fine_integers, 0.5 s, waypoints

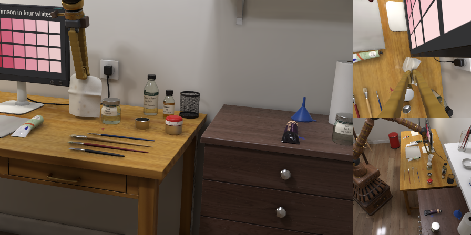R 701 735 179, 19 18 -97, 68 69 26, 1. Camera 124 -919 490, 50 82 -26, 86 -51 5
70054,73460,17946,11470,27888,3616,145

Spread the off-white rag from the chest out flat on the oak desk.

69915,73569,17223,11489,27907,3641,0
